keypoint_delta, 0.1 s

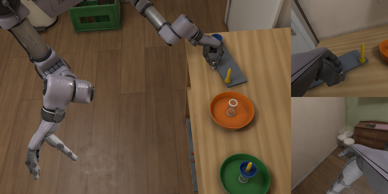R -328 839 353, 31 78 -54, -93 13 -34, 96, tips 15 -12 123, 26 105 124, 5 106 125, -16 106 122, -40 102 103. L 206 1089 913, 13 93 -34, -96 4 -27, 13, tips 15 -33 124, 22 -61 125, 5 -62 125, -11 -40 59, -27 -38 54. Base. Camera 1132, -7 82 56, 100 8 0

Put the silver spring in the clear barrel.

R500500500 L500500500512499503488500496t502482493i499511496m500509496r500499498l500499499 B500500500
